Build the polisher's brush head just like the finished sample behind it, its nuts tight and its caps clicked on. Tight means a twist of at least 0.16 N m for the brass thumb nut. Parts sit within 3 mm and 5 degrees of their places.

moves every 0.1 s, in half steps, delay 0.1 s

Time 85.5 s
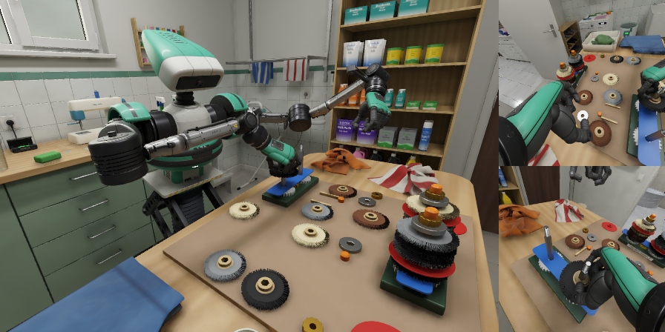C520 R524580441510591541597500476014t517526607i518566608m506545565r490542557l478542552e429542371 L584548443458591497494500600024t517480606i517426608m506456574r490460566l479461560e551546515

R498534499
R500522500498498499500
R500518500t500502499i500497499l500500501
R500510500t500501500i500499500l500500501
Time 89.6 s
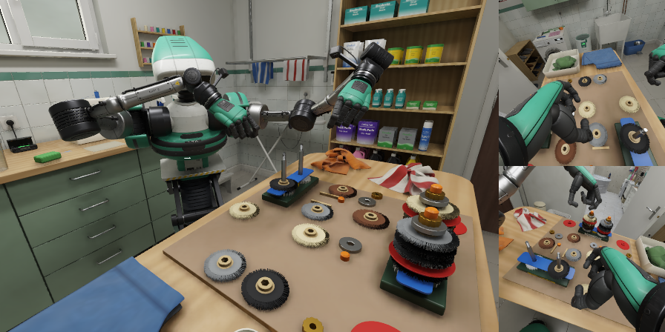C520 R489546435529591530573500431023t516520606i517573608m506543574r490540566l478539560e373525426 L544536407462591518544500590024t517480606i517426608m506456574r490460566l479461560e547539481

B469523419
B471522423
B473520428
B475519434
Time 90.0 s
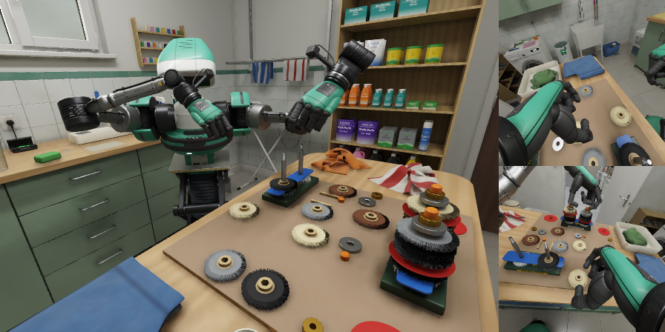C520 R474546438535591523555500416023t516520606i517573608m506543574r490540566l478539560e359526456 L520536399467591527564500577024t517480606i517426608m506456574r490460566l479461560e541539470

B477517441
B480515448
B483512456
B487509466
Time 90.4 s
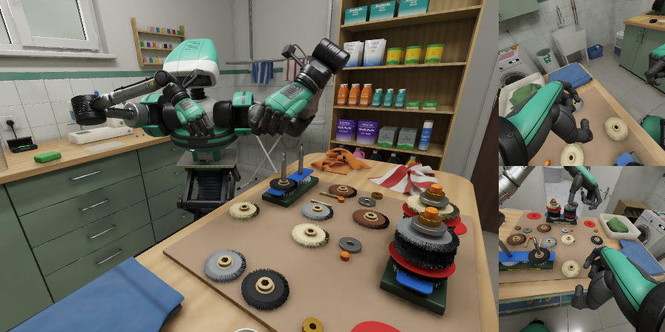C520 R464546443539591516540500408023t516520606i517573608m506543574r490540566l478539560e354526478 L503536396472591532576500565024t517480606i517426608m506456574r490460566l479461560e535539463

B491506476
B495503486
hold
hold
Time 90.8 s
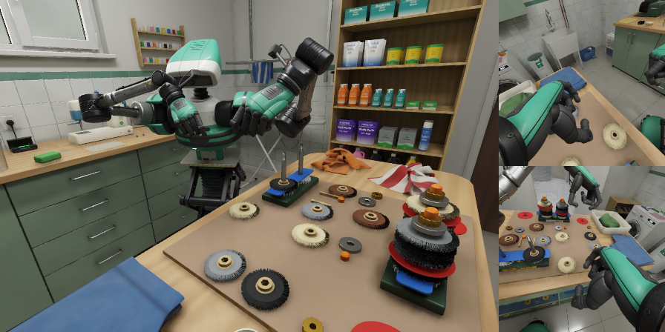C520 R460546444539591514534500406023t516520606i517573608m506543574r490540566l478539560e353526484 L496536395474591533580500561024t517480606i517426608m506456574r490460566l479461560e533539461

hold
hold
hold
L502486501
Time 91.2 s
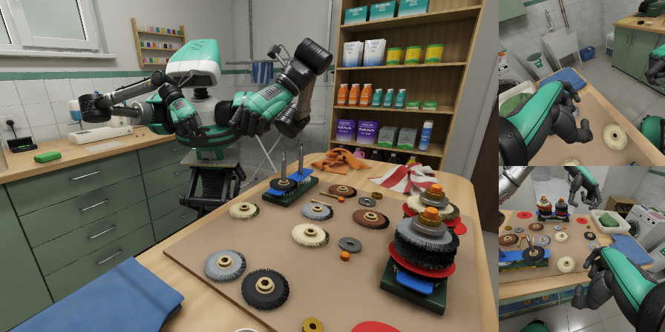C520 R460546444539591514534500406023t516520606i517573608m506543574r490540566l478539560e353525484 L496536395474591533579500561024t517480606i517426608m506456574r490460566l479461560e533539461

L506476501500498500500
L521474503500490500500
L543480505500480500500
L565488506500470500500
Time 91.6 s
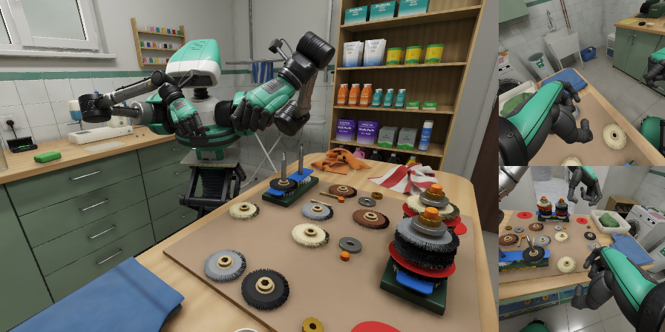C520 R460546444540591514534500406023t516520606i517573608m506543574r490540566l478539560e353525484 L499532395472591532576500565024t517480606i517426608m506456574r490460566l479461560e535537462

L581496506500464500500
L586500506500462500500
L585498508500462500500
L583498507500462500500
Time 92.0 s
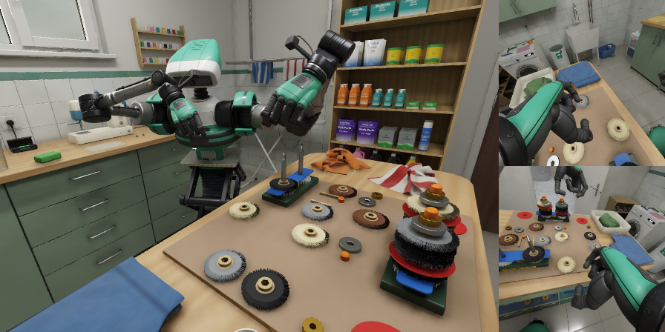C520 R460546444539591514534500406023t516520606i517573608m506543574r490540566l478539560e353526484 L515532396465590524557500582024t517480606i517426608m506456574r490460566l479461560e546540470

L583500507500462500500
L583500507500462500500
L585500508500462500500e539498545
L585498508500462500500
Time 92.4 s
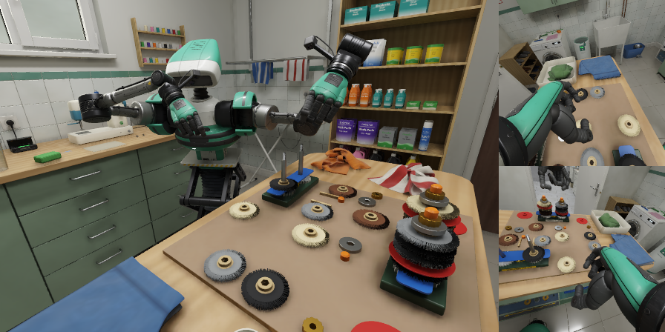C520 R460546444539591514534500406023t516520606i517573608m506543574r490540566l478539560e353525484 L533532397460590513532500595024t517480606i517426608m506456574r490460566l479461560e555541479

L583498507500462500500
L581500506500462500500
L584498505500460500500
L583498507500460500500
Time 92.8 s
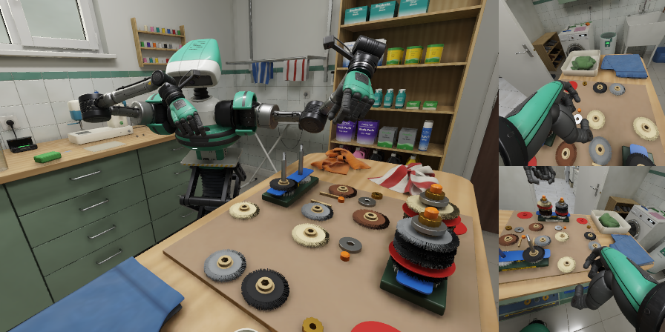C520 R460546444539591514534500406023t516520606i517573608m506543574r490540566l478539560e353525484 L551532398457590502504500600024t517480606i517426608m506456574r490460566l479461560e560540487

L583498507500462500500
L583500507501462498500
L583500507501462498500
L581500506498462499500
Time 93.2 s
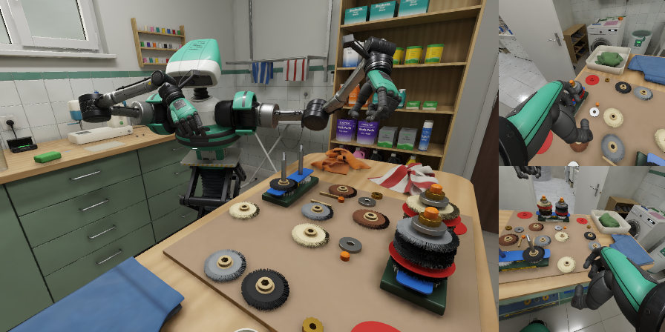C520 R460546444539591514534500406023t516520606i517573608m506543574r490540566l478539560e353525484 L569531399459590490476500597024t517480606i517426608m506456574r490460566l479461560e563539491

L581498506498460499500
L583498507500460500500
L583498507500462500500
L582500504500462500500
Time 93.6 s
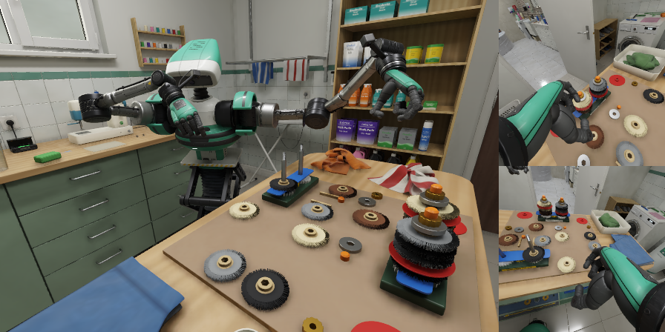C520 R460546444539591514534500406023t516520606i517573608m506543574r490540566l478539560e353525484 L587531400463590478450500586024t517480606i517426608m506456574r490460566l479461560e564538493

L582500504501460498500
L580500503501460498500
L579500505500462500500
L578500504500462500500
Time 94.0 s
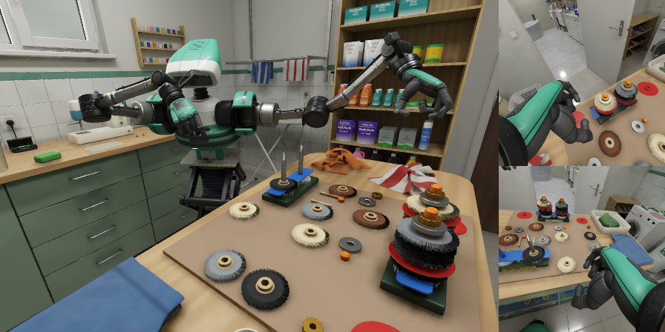C520 R460546444539591514534500406023t516520606i517573608m506543574r490540566l478539560e353525484 L604532401470590469428499569024t517480606i517426608m506456574r490460566l479461560e562536490

L573502504499460497500
L561508502501460498500
L552516501501462498500
L550536500501472498500
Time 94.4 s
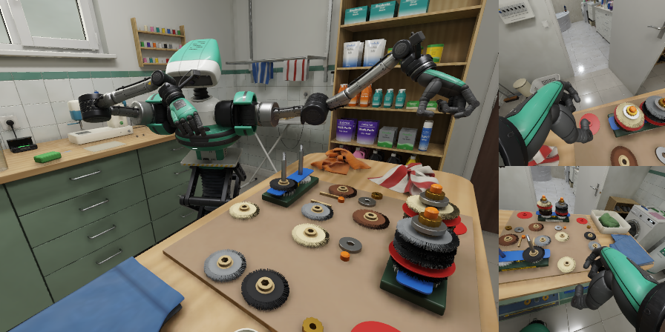C520 R460546444539591514534500406023t516520606i517573608m506543574r490540566l478539560e353525484 L619533402480590463411499546024t517480606i517426608m506456574r490460566l479461560e560533487

L552562501501482498500
L538588501
L521602500e530544549
L507608499
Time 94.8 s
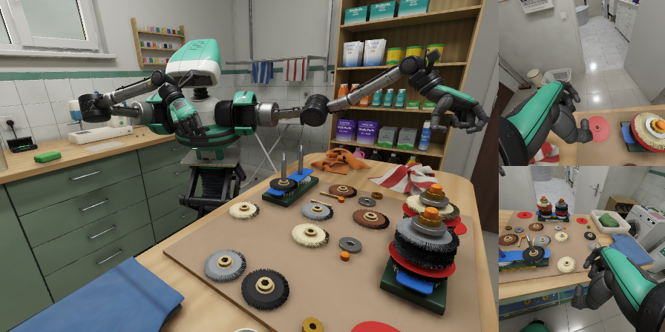C520 R460546444539591514534500406023t516520606i517573608m506543574r490540566l478539560e353525484 L628545402485591461407500536024t517480606i517426608m506456574r490460566l479461560e561536488

L500610500
L496610498
L496610500
L496606500
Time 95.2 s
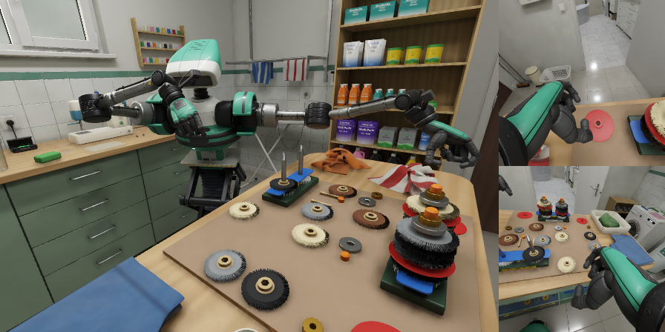C520 R460546444539591514534500406023t516520606i517573608m506543574r490540566l478539560e353526484 L630571402486591461406501535024t517480606i517426608m506456574r490460566l479461560e567542501

L498594499499500502500
L498568499
L497542501
L497518501
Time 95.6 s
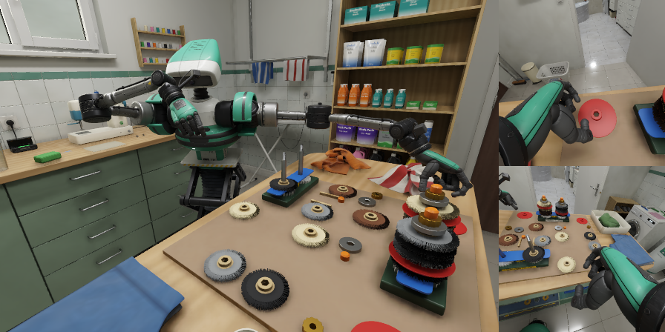C520 R460546444539591514534500406023t516520606i517573608m506543574r490540566l478539560e353526484 L629588402485591460407500536024t517480606i517426608m506456574r490460566l479461560e568543503

hold
hold
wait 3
L498498499
hold
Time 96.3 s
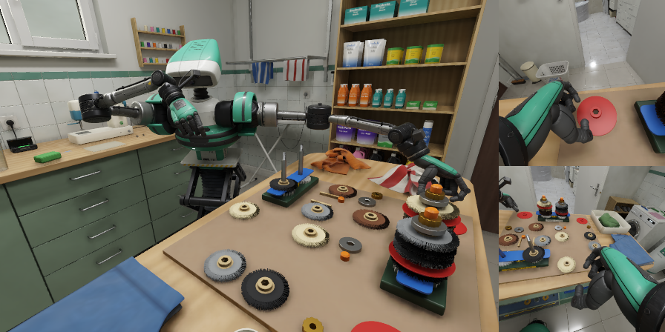C520 R460546444539591514534500406023t516520606i517573608m506543574r490540566l478539560e353526484 L629590402485591460407500536024t517480606i517426608m506456574r490460566l479461560e568543503

hold
hold
L498506495
L498514487
L496526475
